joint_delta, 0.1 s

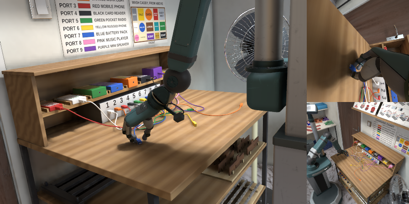R joints -103 51 112 -29 -41, -58 557 799, 33 34 -88, -70 71 1, 16, tips 15 31 124, 24 63 125, 6 62 125. Torso joints 645. Base. Camera -647 7 1117, 75 61 -25, 61 -79 -8

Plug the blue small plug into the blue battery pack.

R500505507477484499t501500500i500499500m500500500 B500500500
